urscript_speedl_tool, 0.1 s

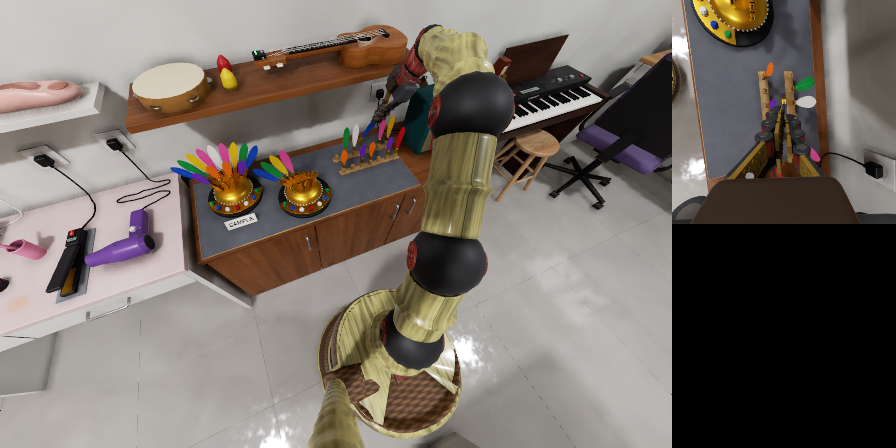R 156 523 781, -36 91 20, -32 -32 89, 2. Base. Camera 809, 0 86 51, 100 0 0

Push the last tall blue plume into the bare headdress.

speedl(in_tool([0.159, -0.082, 0.016, 0.44, 0.53, 0.08]), a=5)
rq_move(255)
set_base([0.000, 0.000, 0.00])
